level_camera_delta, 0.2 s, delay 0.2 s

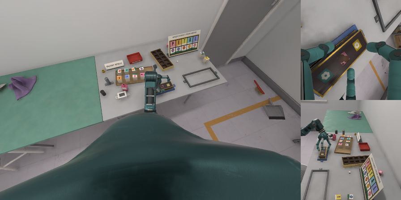R 97 618 446, 61 77 21, 65 -32 -69, 73, tips 0 -46 152, 38 22 152, -38 22 152. Base. Camera 678, 0 89 45, 100 0 0

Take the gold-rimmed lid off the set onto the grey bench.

R505505502500500500506t500499500i503502501m497502501
